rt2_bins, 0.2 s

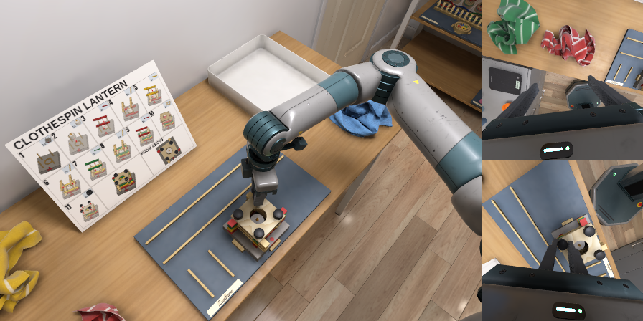R 538 -309 117, 0 0 -100, -51 86 0, 26. L 677 244 304, 0 0 -100, 0 -100 0, 128. Base. Camera 444 99 898, 18 -52 -83, -93 -37 3

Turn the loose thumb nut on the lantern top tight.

0 128 128 128 128 128 56 255 128 128 128 128 128 128 0 128 128 128
